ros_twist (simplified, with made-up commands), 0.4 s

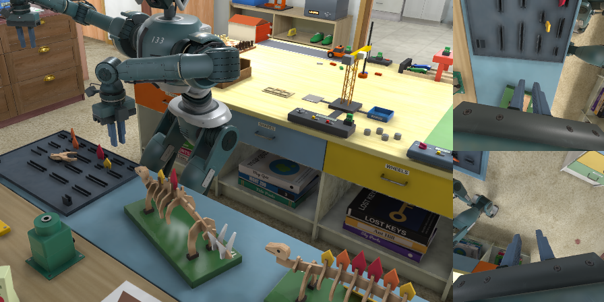R 368 -480 280, 0 1 -100, 71 -70 -1, 29. L 404 260 168, 0 0 -100, -100 -8 0, 15. Base. Camera 906 1267 745, -59 -64 -49, -75 67 3

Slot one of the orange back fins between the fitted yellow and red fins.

right_twist: {linear: {x: 0.000, y: 0.000, z: 0.000}, angular: {x: 0.00, y: 0.00, z: 0.00}}
right_gripper: {position: 0.029}
left_twist: {linear: {x: 0.003, y: -0.222, z: -0.057}, angular: {x: -0.01, y: 0.01, z: 0.13}}
left_gripper: {position: 0.015}
cmd_vel: {linear: {x: 0.000, y: 0.000}, angular: {z: 0.000}}
